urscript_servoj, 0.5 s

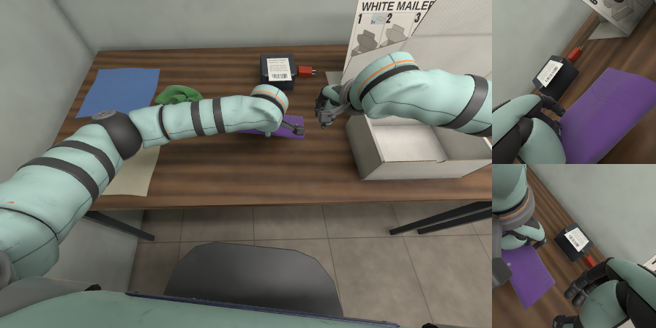R joints 70 62 -61 125 76 -91 96, 477 -136 173, -1 0 -100, 98 20 0, 23, tips 13 21 104, 18 57 106, 3 57 105. L joints 67 24 -64 96 58 -102 107, 517 -18 79, 1 0 -100, -100 7 -1, 43, tips 14 -5 96, 12 -84 98, 5 -38 53. Torso joints 239. Base. Head 6 54. Camera 132 6 565, 47 6 -88, 10 -100 -1
servoj([1.2249, 1.0777, -1.0715, 2.1847, 1.3275, -1.5884, 1.6775]) # right
rq_move(183) # right
set_thumb([0.013, 0.021, 0.104]) # right
set_index([0.018, 0.057, 0.106]) # right
set_middle([0.003, 0.057, 0.105]) # right
servoj([1.1625, 0.4164, -1.1241, 1.6668, 1.0144, -1.7798, 1.8596]) # left
rq_move(118) # left
set_thumb([0.014, -0.005, 0.096]) # left
set_index([0.012, -0.084, 0.098]) # left
set_middle([0.005, -0.038, 0.053]) # left
set_torso([0.239])
set_base([0.000, 0.000, 0.0000])
set_head([0.0982, 0.9487])

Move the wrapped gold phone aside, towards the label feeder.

set_index([0.017, 0.057, 0.105]) # right
set_middle([0.003, 0.056, 0.105]) # right
servoj([1.1624, 0.4115, -1.1261, 1.6415, 1.0005, -1.7531, 1.8399]) # left
rq_move(167) # left
set_thumb([0.013, -0.014, 0.094]) # left
set_index([0.014, -0.065, 0.097]) # left
set_middle([0.005, -0.038, 0.052]) # left
set_base([0.000, 0.000, -0.0001])
